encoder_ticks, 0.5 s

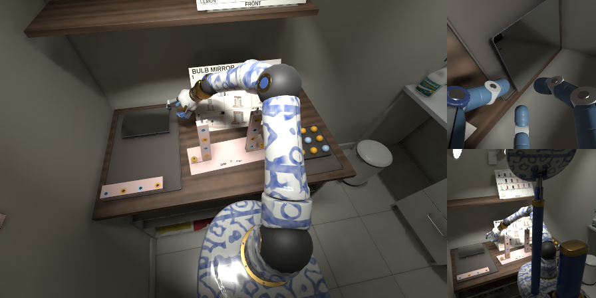R joints 13 54 35 82 27 26 -55, 684 241 142, 34 64 -69, 68 34 65, 34, tips 0 -25 146, 22 12 146, -21 13 147. Torso joints 582. Base. Head -10 55. Camera 11 139 755, 56 -10 -82, -17 -99 0
2195,2658,2442,2984,2351,2340,1423,34,0,-25,146,22,12,146,-21,13,147,582,0,0,2048,1937,2676

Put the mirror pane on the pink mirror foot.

2215,2868,2579,2917,2245,2147,1138,34,0,-25,146,21,12,146,-21,12,147,582,0,0,2048,1938,2676
